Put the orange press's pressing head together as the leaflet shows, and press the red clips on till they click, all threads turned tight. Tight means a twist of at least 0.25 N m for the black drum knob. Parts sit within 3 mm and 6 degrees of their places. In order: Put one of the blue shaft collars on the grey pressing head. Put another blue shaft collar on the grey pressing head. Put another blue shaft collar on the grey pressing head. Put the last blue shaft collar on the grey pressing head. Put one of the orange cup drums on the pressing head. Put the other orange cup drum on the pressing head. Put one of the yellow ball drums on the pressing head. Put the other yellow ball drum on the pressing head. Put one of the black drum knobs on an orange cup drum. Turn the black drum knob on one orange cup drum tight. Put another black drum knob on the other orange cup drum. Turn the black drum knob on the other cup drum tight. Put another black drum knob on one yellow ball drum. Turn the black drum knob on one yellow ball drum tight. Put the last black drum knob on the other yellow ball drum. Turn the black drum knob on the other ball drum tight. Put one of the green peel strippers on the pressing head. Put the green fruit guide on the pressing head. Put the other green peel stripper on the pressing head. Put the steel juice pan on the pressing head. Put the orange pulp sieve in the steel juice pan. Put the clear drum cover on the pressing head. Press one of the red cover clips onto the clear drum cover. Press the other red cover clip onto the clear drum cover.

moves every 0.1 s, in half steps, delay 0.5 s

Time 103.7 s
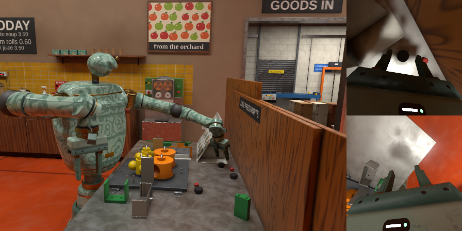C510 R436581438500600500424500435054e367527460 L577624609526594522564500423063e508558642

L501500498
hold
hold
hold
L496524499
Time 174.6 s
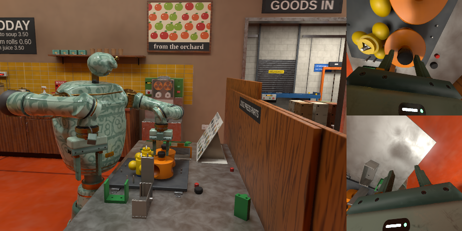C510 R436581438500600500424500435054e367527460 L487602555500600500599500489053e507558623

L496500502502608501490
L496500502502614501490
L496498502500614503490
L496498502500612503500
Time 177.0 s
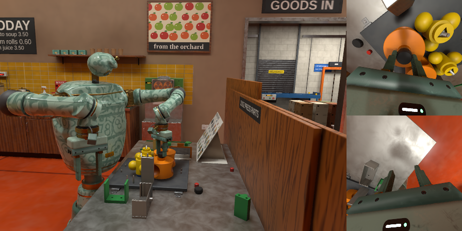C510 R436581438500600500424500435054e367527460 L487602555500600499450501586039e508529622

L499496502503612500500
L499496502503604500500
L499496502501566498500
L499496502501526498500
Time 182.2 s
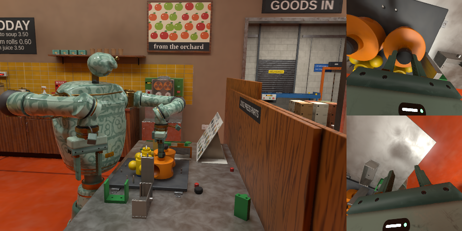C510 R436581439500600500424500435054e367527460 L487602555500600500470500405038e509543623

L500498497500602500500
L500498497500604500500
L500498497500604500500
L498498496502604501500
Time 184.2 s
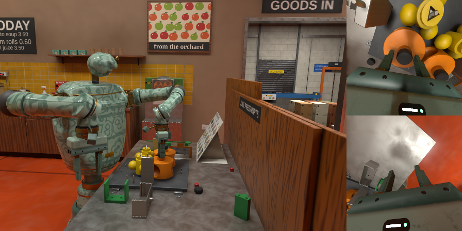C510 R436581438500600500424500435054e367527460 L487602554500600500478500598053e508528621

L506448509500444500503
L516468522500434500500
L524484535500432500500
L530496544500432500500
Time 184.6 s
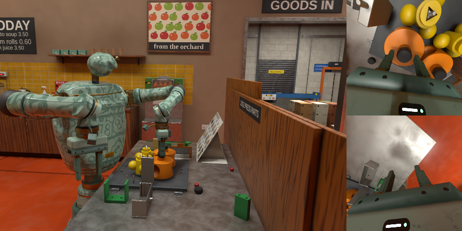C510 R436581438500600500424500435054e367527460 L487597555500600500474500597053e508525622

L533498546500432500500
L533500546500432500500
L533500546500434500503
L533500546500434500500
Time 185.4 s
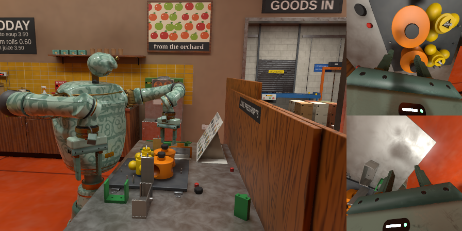C510 R436581438500600500424500435054e367527460 L497589568500600499407500536059e509525639

L533500546500432500503
L533500546501432498500
L532500545503434500500
L532500545500434500500
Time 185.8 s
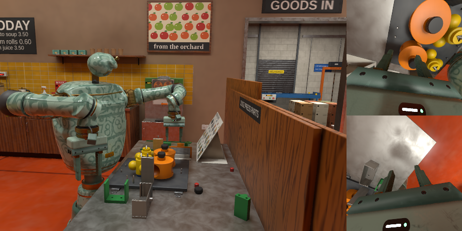C510 R436581438501600500424501435054e367527460 L504589578500600499401500487059e508527650

L532502545500432500500
L531506542501434498500
L528512540501434498500
L526518536500432500500
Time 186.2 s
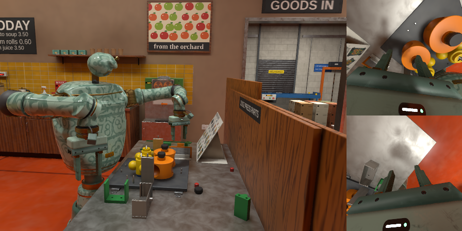C510 R436581438500600500424500435054e367527460 L511589587500600500419500441062e506529660

L524522535500432500500
L523526534501432498500
L522530531501434498500
L519538528500434500500
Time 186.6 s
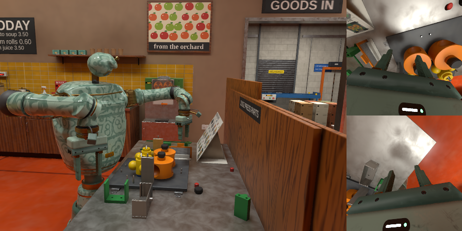C510 R436581438500600500424500435054e367527460 L518591596500600500457500410062e504532667

L517542525500434500500
L515546523501434498500
L515546521501436498500
L510538517500448500500
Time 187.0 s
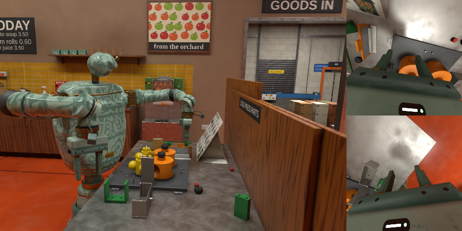C510 R436581438500600500424500435054e367527460 L523596603500600500505500400062e502536672

L506524512500464500500
L504512505500482500500
hold
hold
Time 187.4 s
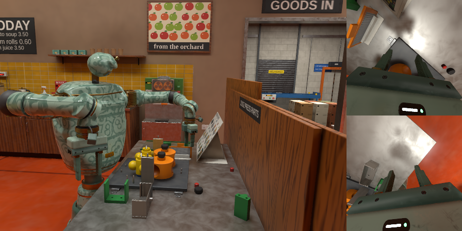C510 R436581438500600500424500435054e367527460 L527606608500600500551500414062e501541675

L499498502
hold
B501497506
B502491516
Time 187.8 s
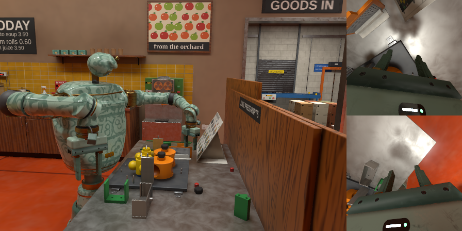C510 R436581438500600500424500435054e367527460 L528610609500600500565500424062e500543675

B503485529
B504479540
B506473550
B507468559
B508465566
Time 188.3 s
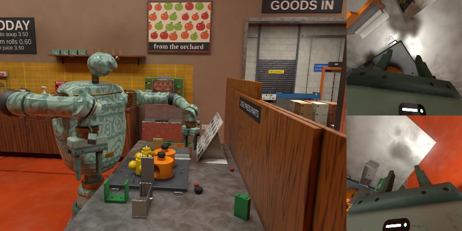C510 R438581438500600500425500434054e369527459 L527609611500600500565500424062e498542676

B509462572
B510459577
B511458580
B511458582
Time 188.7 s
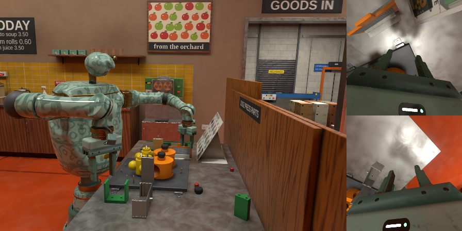C510 R453581437500600500434500425054e385527447 L521609619500600500574500433062e482542681

B511458580
B510460576
B509462571
B508466565
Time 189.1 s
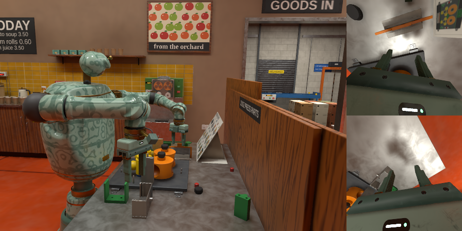C510 R480581439500600500451500413054e412527434 L507609631500600500587500450062e455542683

B507470558
B506475548
B504480537
B503486526
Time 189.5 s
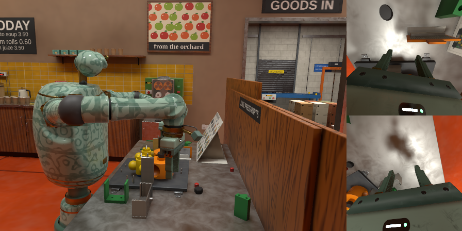C510 R508581447500600500473500404054e442527427 L490609640500600500596500472062e428542680

B501492514
hold
hold
hold
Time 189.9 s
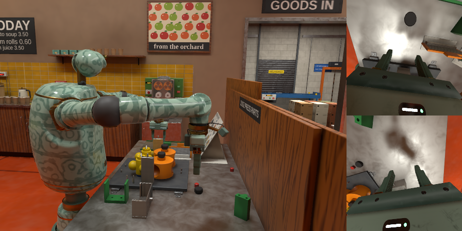C510 R525581457500600500488500401054e462527426 L477609645500600500599500487062e411542674

hold
hold
L504510515
L511522533
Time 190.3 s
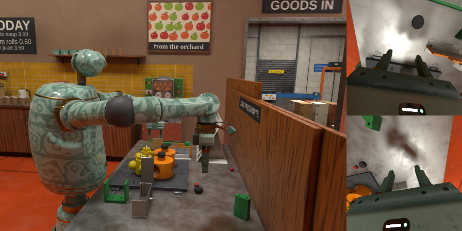C510 R529581459500600500492500400054e465527426 L474609645500600500600500491062e408542673

L516536549
L521544560
L523548564
L523542561
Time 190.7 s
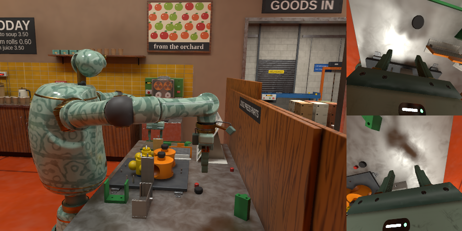C510 R529581459500600500492500400054e465527426 L474610646500600500600500491062e408543673

L518532547
L511522533
L505510516503500500500
hold
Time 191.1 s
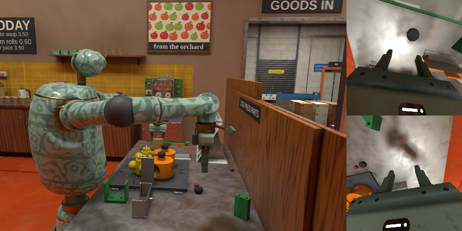C510 R529581459500600500492500400054e465527426 L479619658499600499600501491062e410546672

hold
hold
hold
L505524496
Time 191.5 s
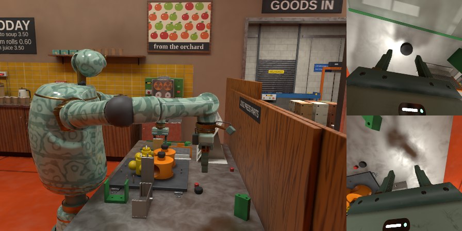C510 R529581459500600500492500400054e465527426 L482624665499600500600501491062e413548671

L511550495
L508558499
L502546501
L497526500
L498508499
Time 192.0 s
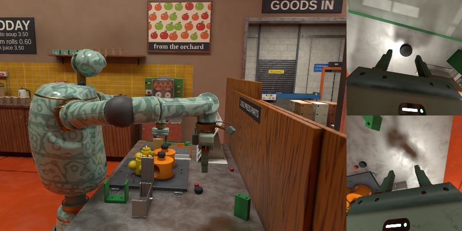C510 R529581459500600500492500400054e465527426 L482625665500600500600500491062e414549670

hold
L500498500501500498460
L500498500501500498460
L500500500500500500460
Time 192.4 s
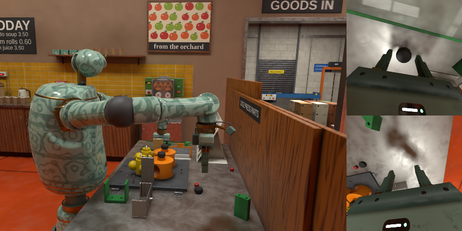C510 R529581459500600500492500400054e465527426 L483636665499600500600501491062e417553669

L498500499500500500490
L498500499500500500490
L499500502500500500490
hold
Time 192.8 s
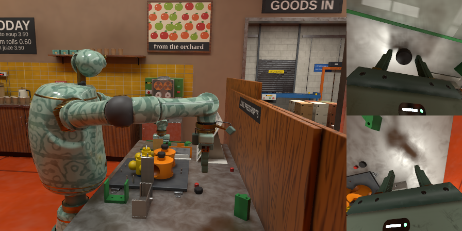C510 R529581459500600500492500400054e465527426 L483636665500600500600500491040e416553669

hold
hold
hold
hold
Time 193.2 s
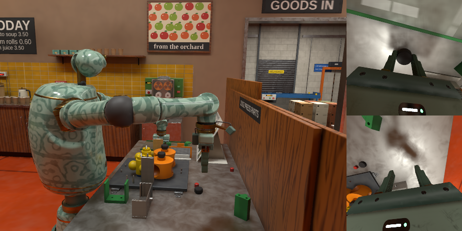C510 R529581459500600500492500400054e465527426 L483636665500600500600500491038e417553669

L500474497
L499446494
L498418486500496500500
L494404478497494500500
L493396473497494500500
L494394471499492502500
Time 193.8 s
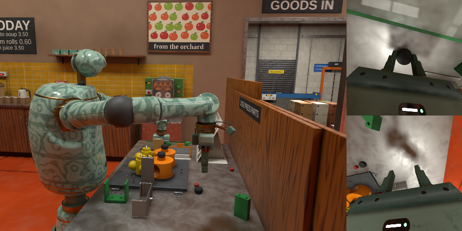C510 R529581459500600500492500400054e465527426 L483634665500600500600500491038e416552669

L493396465500492500500e495458504
L491400459500492500500
L487410443499492502500
L483424428499492502500
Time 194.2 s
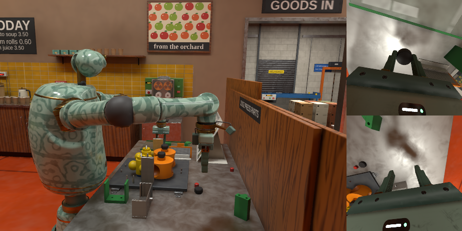C510 R529581459500600500492500400054e465527426 L482615661501600500600499494038e412545671

L480444412499492502500
L477460402499492502500
L476478396499492502500
L476490394499492502500
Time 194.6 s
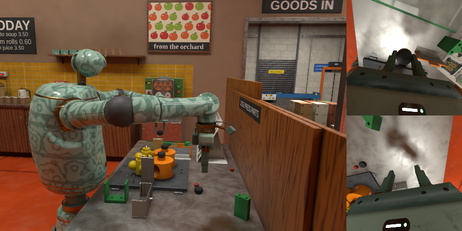C510 R529581459500600500492500400054e465527426 L480595652501600500600499500038e410538672

L474498392499492502500
L474500392498492499500
L474506392498494499500
L473514394499494502500e562508466
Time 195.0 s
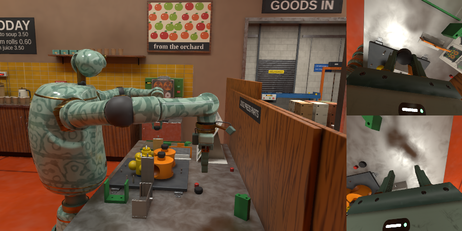C510 R529581459500600500492500400054e465527426 L476586633500600501600500506038e414535671

L475526398499492502500e564510460
L476534406e562522456
L481534427498496499500e546526467
L486530451498496499500
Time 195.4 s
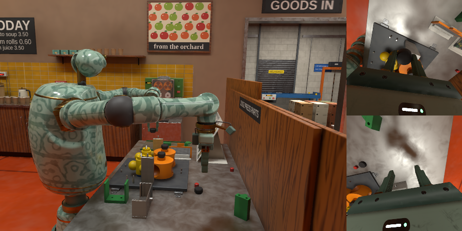C510 R529581459500600500492500400054e465527426 L470586611501600501599499511038e424536666

L493516475
hold
hold
hold
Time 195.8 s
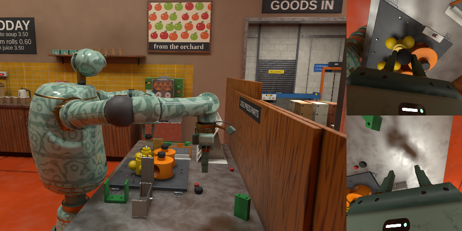C510 R529581459500600500492500400054e465527426 L466593593500600501599500515038e436539658

hold
hold
hold
L496514502
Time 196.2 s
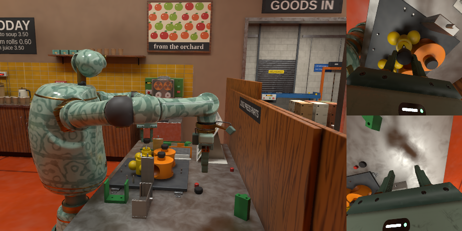C510 R529581459500600500492500400054e465527426 L465595590500600500599500517038e438541657

L495528504
L498530503
L499520502
L498516499
L498514499500508500500
L500508500500546500500
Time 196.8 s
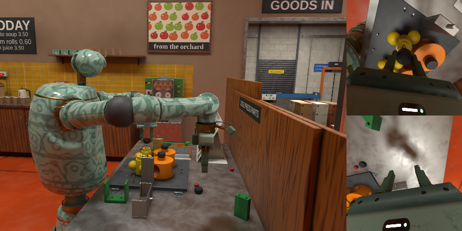C510 R529581459500600500492500400054e465527426 L465597590500600500599500517038e438543657

L500506500500588500500
L500506500499610502500
L500506500499614502500
L500506500499616502500
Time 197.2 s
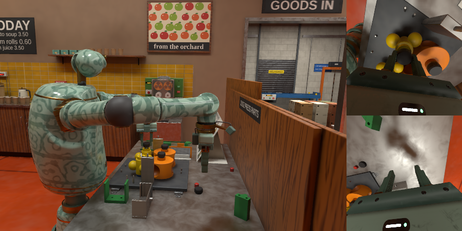C510 R529581459500600500492500400054e465527426 L465601590500600500599500516038e437545657

L500506500499616502500
L500506500499616502500e502472497
L500504500499616502500
L500504500499616502500
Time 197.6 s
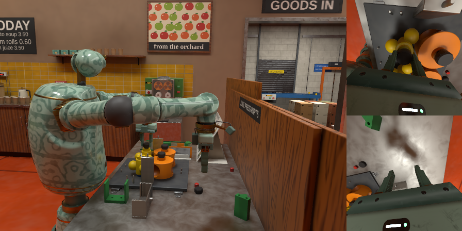C510 R529581459500600500492500400054e465527426 L465601590500600500590500456038e438540657

L500504500499614502500
L500504500499616502500
L503504500499616502500
L501504498499616502500
